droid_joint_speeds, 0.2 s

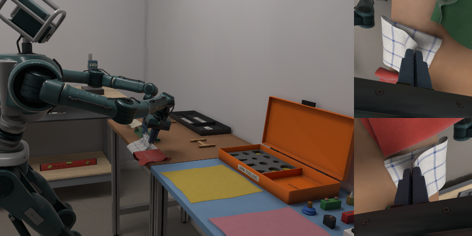R joints 72 13 -73 57 88 -90 -48, 536 -43 52, -22 26 -94, -97 -1 22, 3. L joints 82 17 -91 58 105 -84 -52, 539 65 67, -22 -25 -94, 97 -5 -22, 2. Torso joints 368. Base. Camera 11 -1525 526, 39 89 -23, 92 -39 3

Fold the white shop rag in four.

[0.01, -0.19, 0.00, -0.45, 0.05, -0.07, -0.23, 0.99, -0.06, -0.19, 0.01, -0.42, 0.06, -0.13, -0.20, 1.00, 0.000, 0.000, 0.000, 0.00]
